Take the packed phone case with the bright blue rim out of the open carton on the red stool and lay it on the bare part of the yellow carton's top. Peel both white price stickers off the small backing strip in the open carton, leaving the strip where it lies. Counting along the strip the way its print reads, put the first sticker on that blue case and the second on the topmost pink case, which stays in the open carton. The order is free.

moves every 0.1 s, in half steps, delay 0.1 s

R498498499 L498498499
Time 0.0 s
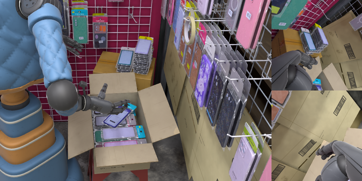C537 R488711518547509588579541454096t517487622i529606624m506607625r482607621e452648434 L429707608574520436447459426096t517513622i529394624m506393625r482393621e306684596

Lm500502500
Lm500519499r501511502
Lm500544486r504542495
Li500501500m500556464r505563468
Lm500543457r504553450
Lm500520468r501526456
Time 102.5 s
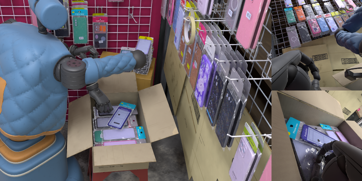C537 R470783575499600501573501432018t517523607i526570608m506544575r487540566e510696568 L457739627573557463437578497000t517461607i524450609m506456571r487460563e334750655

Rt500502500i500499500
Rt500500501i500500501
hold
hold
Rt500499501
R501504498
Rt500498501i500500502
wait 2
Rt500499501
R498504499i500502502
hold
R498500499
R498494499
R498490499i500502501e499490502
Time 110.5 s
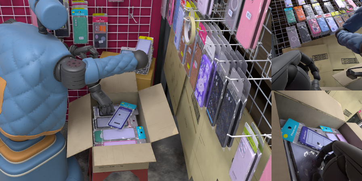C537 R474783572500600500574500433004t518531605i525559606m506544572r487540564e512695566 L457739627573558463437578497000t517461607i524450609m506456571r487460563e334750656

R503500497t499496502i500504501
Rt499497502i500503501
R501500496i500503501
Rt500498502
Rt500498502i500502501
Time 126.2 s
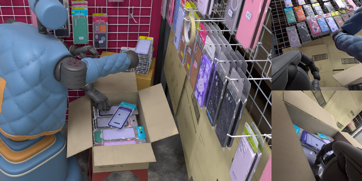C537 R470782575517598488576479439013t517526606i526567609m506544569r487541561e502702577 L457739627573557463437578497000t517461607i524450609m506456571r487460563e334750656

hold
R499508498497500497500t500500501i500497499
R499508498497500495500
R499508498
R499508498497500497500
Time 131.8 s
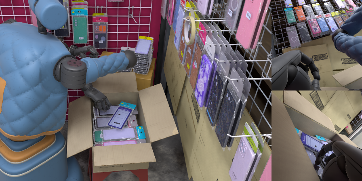C537 R470782576521597485576474440011t517528606i526566608m506544569r487541561e499703579 L457739627573557463437578497000t517461607i524450609m506456571r487460563e334750656

Rt501501501i500496500m500500498
R499510498498502499500
R501510498500502500500t501501500
R501508496500500500500t501502501i500497500r500501499
Ri500497499m500501498r500501498
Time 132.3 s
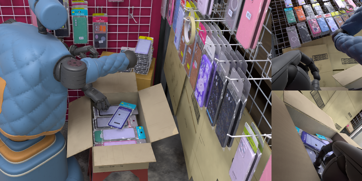C537 R469782576520597486576476439006t517530605i525561608m506544566r487541559e499703578 L457739627573557463437578497000t517461607i524450609m506456571r487460563e334750656

R503508497500500500500t500502501i500497499
Rm500500499
R501508498t500501501r500500501
R501508498500500500500i500498500m500500501
Rt500500502m500500501
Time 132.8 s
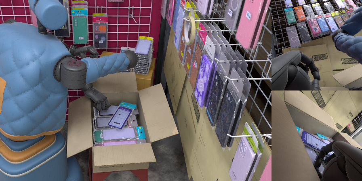C537 R469782576518598488576478439001t517534604i525558607m506544565r487542558e500703578 L457739627573557463437578497000t517461607i524450609m506456571r487460563e334750656

R501506496500502500500t500498503i500503502m500499510r500497507
Rt500497504m500498508r500497507
Rt500496504i501505502m500500507r500499507
Rt500495505i500503502
hold
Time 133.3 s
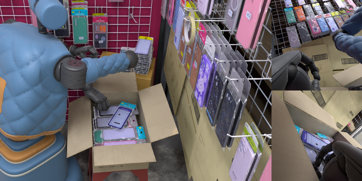C537 R469782576518598488576479439001t518535606i525562609m506543574r487540566e500703578 L457739627573557463437578497000t517461607i524450609m506456571r487460563e334750656

Rt499494505m500500501
Rt499493504
R501508498499500502500t499490504i500502500
R501508498501500504500t499489504i500503500
R501508496503500505500t499488504i500503500
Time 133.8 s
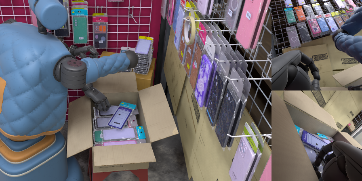C537 R469782576517598488576480439003t518534607i525564610m506544575r487540567e501703577 L457739627573557463437578497000t517461607i524450609m506456571r487460563e334750656

R501508496505500505500t499488504i500502499
R501508496504500507500t499488504i500500499
R501508498504500507500t499488504i500499499
R501508498502500507500i500498500
R501508498502500507500
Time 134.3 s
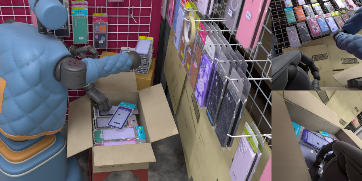C537 R470782575510599493577487438009t518528607i526564609m506544575r487540567e505701574 L457739627573557463437578497000t517461607i524450609m506456571r487460563e334750656

R499510498505500505500
R499510498505500505500
R501508498502500507500
R501508498t499493504
R499508498500500500500t499494503
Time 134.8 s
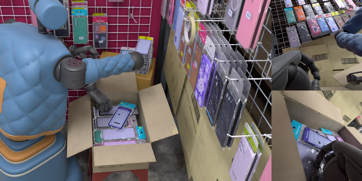C537 R470783575505600497578494438010t517526607i525564609m506544575r487540567e507700571 L457739627573558463437578497000t517461607i524450609m506456571r487460563e334750656

Rt499496502
Rt499496501
Rt500497501i500497500
R501506498502500507500t500501501
R501506496507500512500t500502501
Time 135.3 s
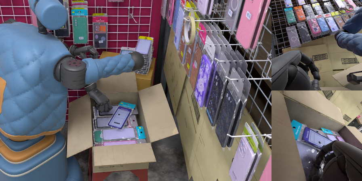C537 R470783575504600498578495438010t517526606i525562609m506544575r487540567e507700570 L457739627573557463437578497000t517461607i524450609m506456571r487460563e334750656

R501504496507500512500t500503501
R501502496508500510500
R501504496504500507500t500501500i500499500m500500499r500500499
R502504494501500504500t501503498i500497499m500500497r500500497
R503502497
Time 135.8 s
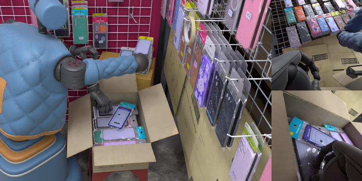C537 R470783575495600504578506438007t517528608i525559608m506544574r487540566e512698564 L457739627573557463437578497000t517461607i524450609m506456571r487460563e334750656

R503502497t501504498i500497499m500500497r500500497
R503502497m500500497r500500497
Ri500497500m500500497r500500497
R501502496
Rt500504499m500500497r500500497
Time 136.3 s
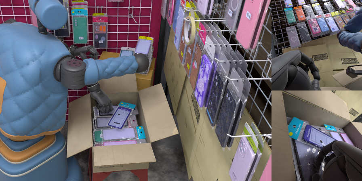C537 R471783575495600503578506438003t518530606i525557607m506544570r487540561e513698564 L457739627573558463437578497000t517461607i524450609m506456571r487460563e334750656

Rt500503500m500500497
Rt499501502i500506503m500500506r500500506
Ri500507504m500500506r500499506
R501502498m500501506r500500506
R503502497i500507504m500501503
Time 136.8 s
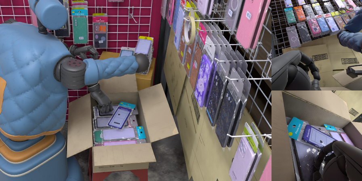C537 R471783574495600504578506438000t518534607i525557607m506543573r487540565e513698563 L457739627573557463437578497000t517461607i524450609m506456571r487460563e334750656

Rt499498502
Ri500507504
R501498498
Rt500498501i501507504
hold
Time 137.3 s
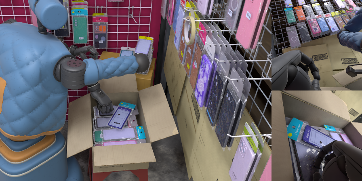C537 R472782574495600504578506438004t517532608i525562609m506544575r487540566e513697563 L457739627573558463437578497000t517461607i524450609m506456571r487460563e334750656

Ri500504503
R498502499t500500499i500503503
hold
R501506496i500502502
R503510495501500502500
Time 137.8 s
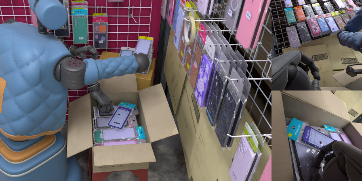C537 R472782574495600503578506438004t517532608i525562610m506544575r487540566e513697563 L457739627573558463437578497000t517461607i524450609m506456571r487460563e334750656

Ri500502502
hold
hold
R501506496501500502500t500504500i500497501
Ri500496501
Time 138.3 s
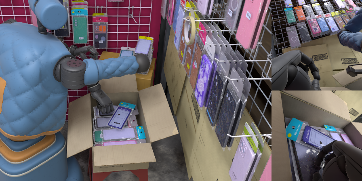C537 R472783574495600504578507438003t517532607i525559608m506544575r487540566e514697562 L457739627573557463437578497000t517461607i524450609m506456571r487460563e334750656

R503506495501500502500t500504500i500501501
R503506495501500502500t500500499i500501501m500500499
R503504495501500502500t501503498i500499499m500499497r500500498
R503504495r500500497
R503504495t501504499i500498500m500500497
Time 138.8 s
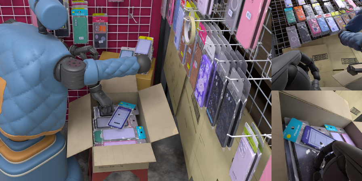C537 R473783573493600506578509438000t517535606i525556607m506544573r487540565e515697560 L457739627573558463437578497000t517461607i524450609m506456571r487460563e334750656

Rm500500497r500500497
Ri500499501m500500497r500500497
R501502498t500502500m500500497
Rt500502500i500499500m500500497r500500497
Rt500502500i500499500m500500497
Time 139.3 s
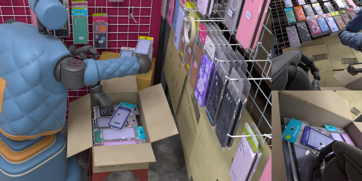C537 R474783573493600505578509438000t518538605i525553606m506544568r487540561e515697559 L457739627573558463437578497000t517461607i524450609m506456571r487460563e334750656

R499502498t500502500i500499500m500500497r500501497
Rm500500497
Rr500501498
Ri500499500m500501498r500501499
Rr500501499
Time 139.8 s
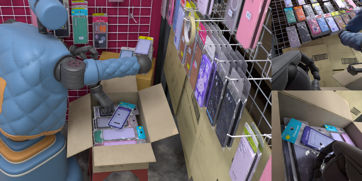C537 R474783573493600505578509438000t518539606i525553606m506544565r487541557e515697559 L457739627573558463437578497000t517461607i524450609m506456571r487460563e334750656

Rt500502500r500501499
hold
Ri500498500
hold
hold
R499498496499502502500
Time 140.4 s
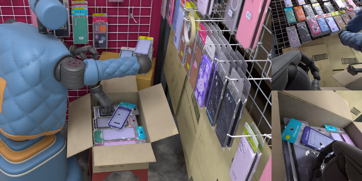C537 R474783573493600505578509438000t518539606i524552607m506545564r486543556e515697559 L457739627573558463437578497000t517461607i524450609m506456571r487460563e334750655

R500494494499506502500
R500494492500510500500
R503496490501514498500t500503499i500498499
R503498488499516498500
R503498488498516499500
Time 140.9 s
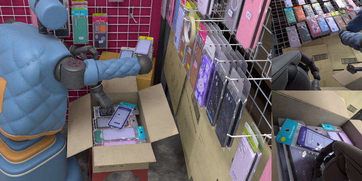C537 R474782571494600506573508432000t518539606i524552607m506545564r486543556e516697558 L457739627573558463437578497000t517461607i524450609m506456571r487460563e334750656

R503498488500514500500
R503498488500514500500
R502504492500510500500
R501508496501504498500
hold
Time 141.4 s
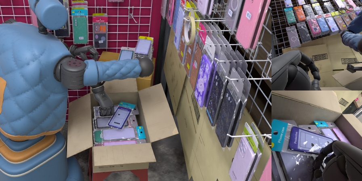C537 R475783569495600506564508423000t517540606i524552607m506545564r486543556e518698554 L457739627573558463437578497000t517461607i524450609m506456571r487460563e334750655

hold
Ri500497499
R499502498
Rt501502500i500498500
R498502501499494502500t500501500i500499500
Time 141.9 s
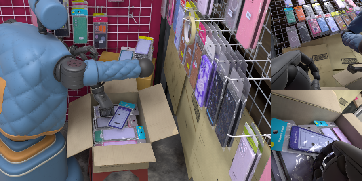C537 R475783568496600506563507423000t517540606i524552607m506545564r486543556e518698555 L457739627573558463437578497000t517461607i524450609m506456571r487460563e334750656

R495502503499490502500t500499500i500501500
R493502502500486500500t500498500i500502500
R493502502500486500500t500497500i500503500
R493500504500486500500t500496500i500503500
R491500504500486500500t500492502i501508501m500500502r500499502
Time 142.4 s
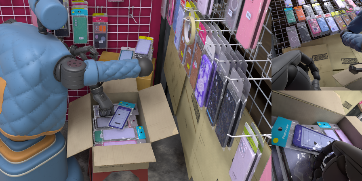C537 R475784569495600505570507429000t518539605i525553607m506545564r486543556e517698556 L457739627573558463437578497000t517461607i524450609m506456571r487460563e334750656

R491500502500484500500t499484502i501515502m500499505r500499505
R491500502500484500500t500480502i502519502m500500506r500497506
R494500500500486500500t500481502i502518502m500500506r500498506
R494500500500488500500t500486501i501514501m500500506r500499505
R493500502500492500500r500500504
